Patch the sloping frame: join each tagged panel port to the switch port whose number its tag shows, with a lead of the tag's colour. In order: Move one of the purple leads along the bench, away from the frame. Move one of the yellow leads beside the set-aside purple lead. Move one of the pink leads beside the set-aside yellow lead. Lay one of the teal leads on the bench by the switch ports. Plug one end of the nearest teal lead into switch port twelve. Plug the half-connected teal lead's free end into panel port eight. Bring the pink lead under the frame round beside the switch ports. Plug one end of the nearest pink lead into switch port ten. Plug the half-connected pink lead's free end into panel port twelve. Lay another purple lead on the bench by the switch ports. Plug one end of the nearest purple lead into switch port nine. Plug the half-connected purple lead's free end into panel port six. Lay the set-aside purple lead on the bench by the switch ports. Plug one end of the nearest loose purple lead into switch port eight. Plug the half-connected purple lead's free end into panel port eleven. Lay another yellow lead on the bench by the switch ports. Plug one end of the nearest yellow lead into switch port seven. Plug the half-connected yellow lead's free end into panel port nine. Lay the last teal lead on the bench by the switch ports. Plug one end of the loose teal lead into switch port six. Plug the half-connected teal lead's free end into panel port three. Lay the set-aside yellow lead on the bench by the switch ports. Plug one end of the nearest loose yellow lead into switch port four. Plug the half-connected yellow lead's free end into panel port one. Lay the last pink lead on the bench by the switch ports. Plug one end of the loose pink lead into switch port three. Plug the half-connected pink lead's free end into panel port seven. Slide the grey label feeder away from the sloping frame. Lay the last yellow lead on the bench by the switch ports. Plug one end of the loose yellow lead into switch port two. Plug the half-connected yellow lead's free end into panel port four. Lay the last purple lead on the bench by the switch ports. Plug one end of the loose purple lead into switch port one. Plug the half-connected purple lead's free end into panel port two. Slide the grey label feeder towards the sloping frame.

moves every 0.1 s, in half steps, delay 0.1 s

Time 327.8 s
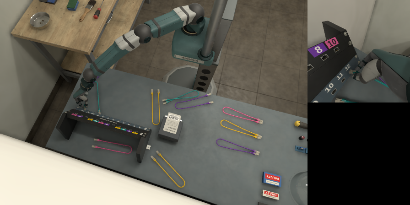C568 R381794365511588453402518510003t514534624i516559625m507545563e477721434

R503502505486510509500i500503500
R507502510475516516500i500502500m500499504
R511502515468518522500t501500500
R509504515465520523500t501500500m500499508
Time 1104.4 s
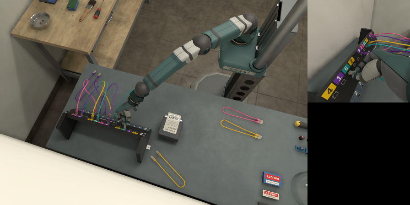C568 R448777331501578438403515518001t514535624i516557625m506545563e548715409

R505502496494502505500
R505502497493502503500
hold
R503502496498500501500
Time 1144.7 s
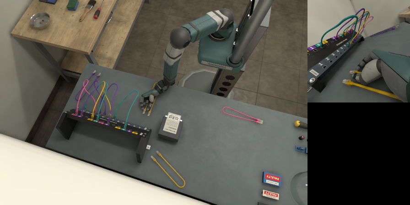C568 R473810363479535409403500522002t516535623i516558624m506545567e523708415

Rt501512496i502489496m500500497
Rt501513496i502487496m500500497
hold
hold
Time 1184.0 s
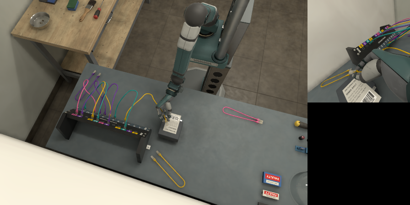C568 R502779336518546413402502481001t516536624i516560625m506545564e537675418

R410500534500518500500
R417500530500516500500
R429500527499514503500
R446500521499510503500
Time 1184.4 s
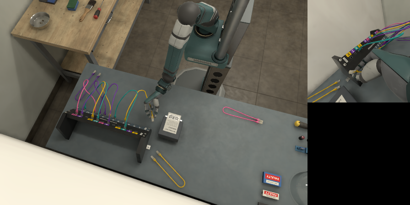C568 R484779342507545411400502493001t516536624i516560625m506545564e530677421

R460498514500508500500
R477498508
hold
R499500503
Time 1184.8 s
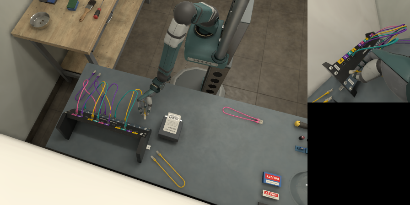C568 R475778344502545411400502499001t516536624i516560625m506545564e527678423

hold
B499500500
B492500500
B479500500
B463500500
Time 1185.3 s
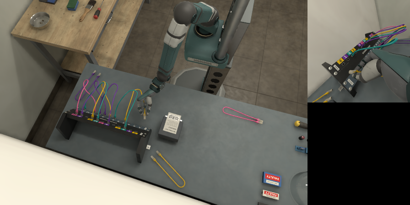C568 R476779345502545411400502499001t516536624i516560625m506545564e528678422

B451500500
B442500499
B439500499
B440500499
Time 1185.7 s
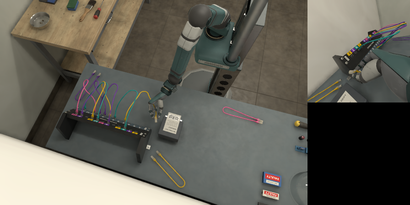C568 R494779339502545411400502499001t516536624i516560625m506545564e546678417

B445500499
B454500499
B468500500
B484500500
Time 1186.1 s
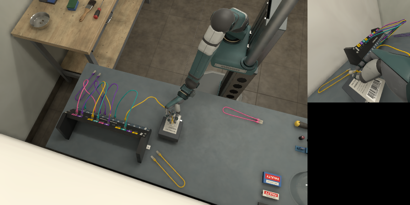C568 R516778332502545411400502499001t516536624i516560625m506545564e567678410

hold
hold
hold
hold
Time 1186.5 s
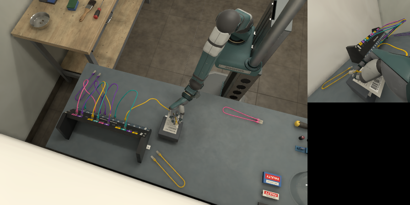C568 R519779331502545411400502499001t516536624i516560625m506545564e571678409

hold
hold
R485496501502502499500
R470494501506504499500
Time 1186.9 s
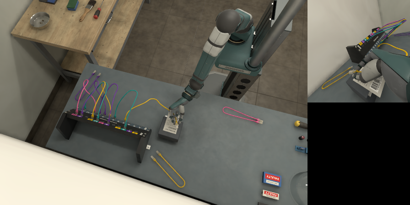C568 R519778331502545411400502499001t516536624i516560625m506545564e571678409

R448490502510506498500
R432488506514508496500
R418484505515508495500t502506499i501491497
R412482506515508495500t502508498i501489496
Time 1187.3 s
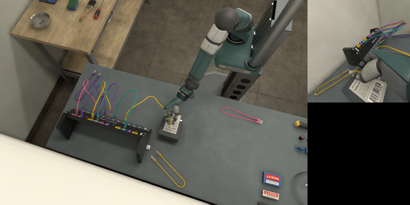C568 R510777331500551414400504503001t516536624i516560625m506545564e569677411

R410482505515508495500t502509497i502488496m500500499
R409484508516508492500t502512496i502487495
R409484508516508492500t502513496i502486495
R409484508514506493500t502515495i503485494
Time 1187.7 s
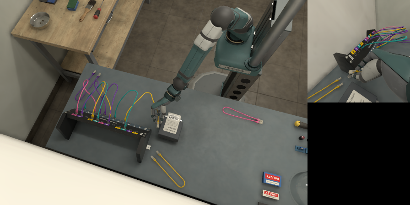C568 R494774332498559419401507508001t516536624i516559625m506545563e565678414

R409484508514506493500
R416486504514504493500
R432494497511502495500
R452506487505500497500
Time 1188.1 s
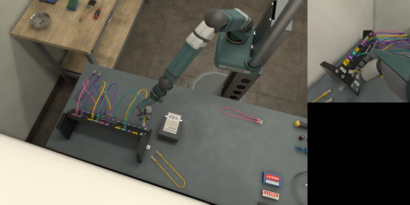C568 R475772333498568426402511513000t516536624i517558625m506545563e559683415

R472514482t501513496i501486495
R485516483t501508498i500491497m500501499
R495510489t501506498i500493498m500501500
R498502496
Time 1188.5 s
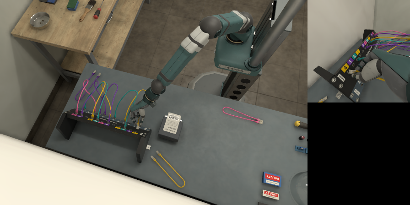C568 R467773329499571429402513514000t516536624i516558625m506545563e555690412

Ri501493498m500500501
hold
hold
hold
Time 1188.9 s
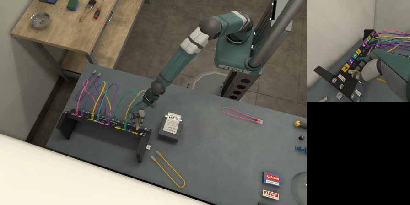C568 R466774328499570429402513514002t517536624i516559625m506545563e555691412

R496500500506496499500
R492502497513494499500
R492506497510494498500
R494508496
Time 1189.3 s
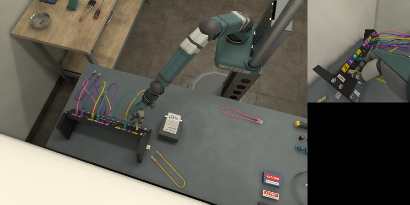C568 R466774328501573432401513512002t517536624i516559625m506545563e554692412

R497504499502500499500
hold
hold
hold
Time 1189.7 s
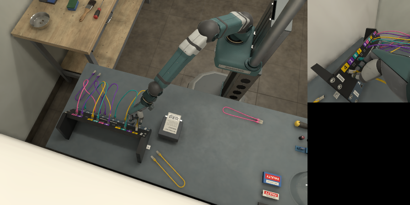C568 R465775328502575434401513511002t517536624i516559625m506545563e553693411

R500502500499500503500
R500506500
R499506498499500503500
R499504498
hold
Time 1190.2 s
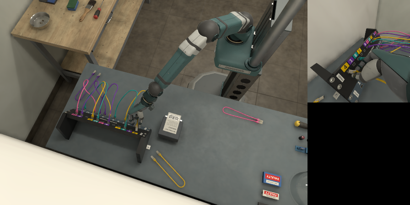C568 R465776328502574433401512511002t517536624i516559625m506545563e553694411

Rt500506499
hold
hold
hold
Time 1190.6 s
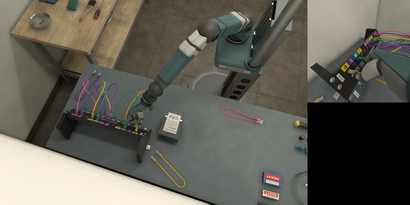C568 R465777327502574433401512511002t516535625i516559625m506545563e553694411

hold
R498500501
R497502499
hold
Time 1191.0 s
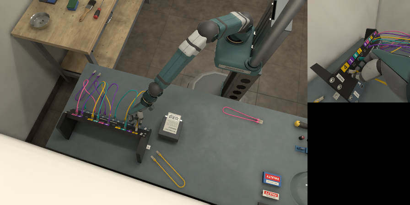C568 R465777327501574433401512511002t516535625i516559625m506545563e553694411

R499502498
R499502498
hold
R500502500
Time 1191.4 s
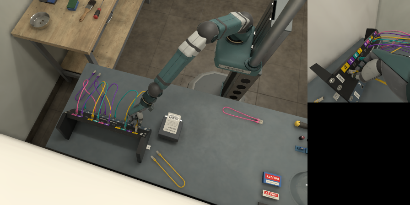C568 R464777327502574433401512511002t516535625i516559625m506545563e553695411

hold
hold
hold
hold
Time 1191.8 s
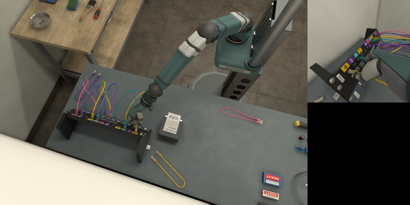C568 R464777327502574433401512511002t516535625i516559625m506545563e553695411

R497500499505500496500
R497500499507500492500
R497500499509498491500
R499498498510496493500
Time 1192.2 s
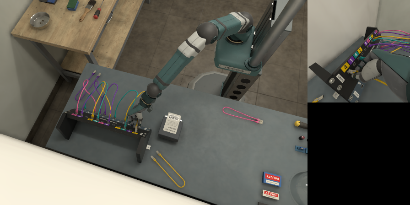C568 R464777327504576435402514511002t516535625i516559625m506545563e552696410

R499496498509494496500
R498496496510494498500
R498498496507496497500
R498500496505496497500
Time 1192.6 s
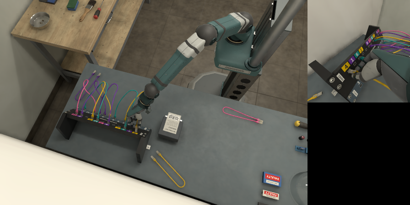C568 R464777327509580440402517508002t516535625i516559625m506545563e552698410

hold
R500500496
R502502495t500509497i501492497
R502502495t501510497i502490497
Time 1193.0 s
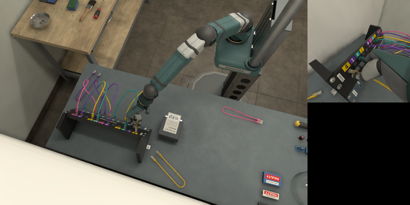C568 R464777326510581443402518507002t516535625i516559625m506545563e551699409

Rt501512496i502489496
Rt501513496i502487496
Rt502515495i502486495
Ri503485495
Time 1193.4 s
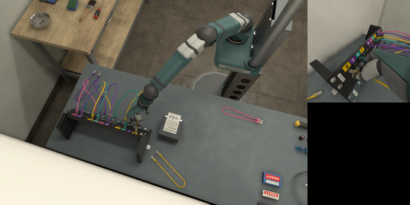C568 R464777326510581443402518507001t516536625i516558625m506545563e551699409

Rt502516494m500500499
hold
hold
hold
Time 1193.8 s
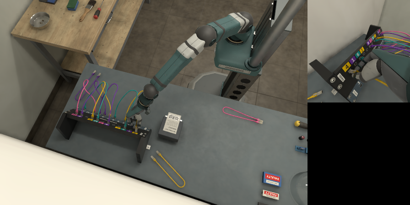C568 R464777326510581443402518507001t516536624i517558625m506545562e551699409

hold
hold
R502504499
hold
hold
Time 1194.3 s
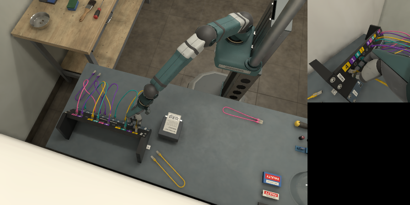C568 R464777326510581443402518507001t516536624i517558625m506545562e551699409

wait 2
R503504496498500501500t502515495i501485494
R505504497495502503500
R505502497493502503500
R505504497493502503500
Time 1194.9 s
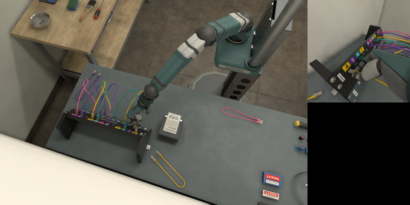C568 R464777326509580441402517508001t516536624i516558625m506545562e552699409

R505504497493502503500
R505504497491502504500
R505502497491502504500
R505502497493502503500
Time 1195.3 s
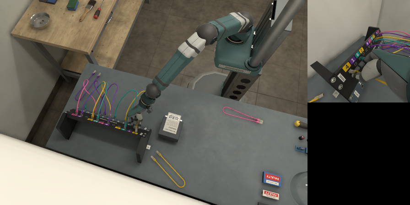C568 R464777326506578437401514509001t516536624i516558625m506545562e552697410

hold
R503502496498500501500
hold
hold
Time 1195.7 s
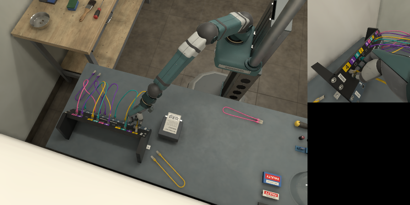C568 R465777326503575434401513510001t516536624i516559625m506545562e553696410

hold
R505502496498500501500
R505502496495500503500
R505502496495502503500
R504502494495502503500
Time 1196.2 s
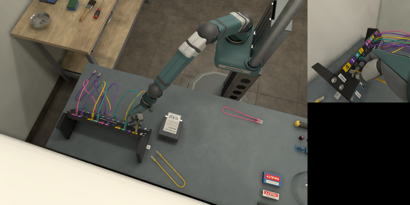C568 R465777326502574433401512510001t516536624i516559625m506545562e553696410

R504502494495502503500
R504500494495500503500
R504500494495500503500
R504500494495500503500
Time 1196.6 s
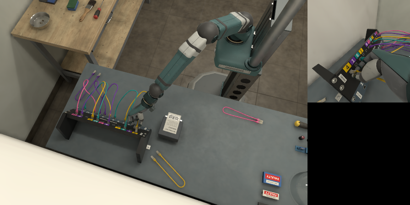C568 R465777326500572431401511511001t516536624i516559625m506545562e553695410

R504500494495500503500
hold
hold
hold
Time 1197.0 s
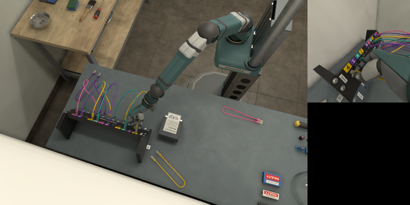C568 R465777325498570429401509511001t517536624i516559625m506545562e553695410

hold
hold
hold
R501500493
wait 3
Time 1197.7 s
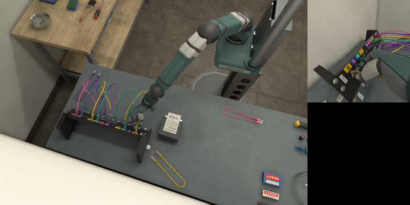C568 R465777325498570429401509511001t517536624i516558625m506545562e553695410

hold
R503500496500500500500t501510497i502490497
R501500497t500502499i500498499
Rt500498500i500502500
Rt500496500i499503500
R503500501498502501500i500504500
